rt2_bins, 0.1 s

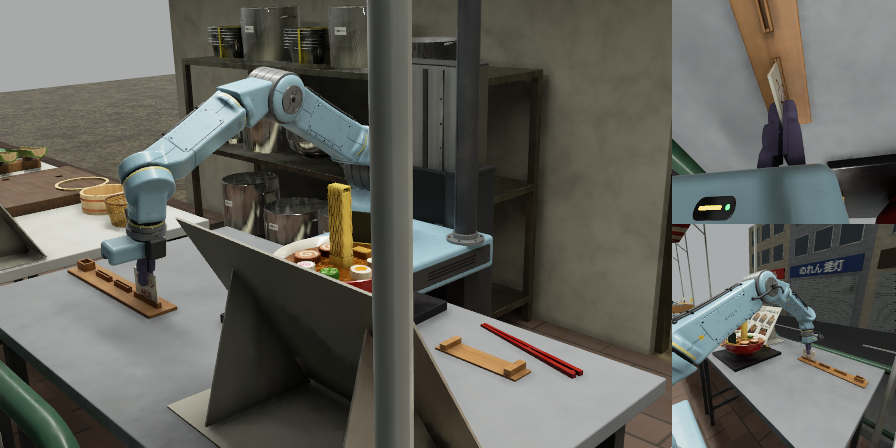R 708 66 56, 0 -21 -98, -100 1 -1, 1. Base. Camera 1310 1266 540, -64 -71 -29, -74 67 -3

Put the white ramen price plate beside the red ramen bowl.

0 128 128 129 128 128 128 254 128 128 128
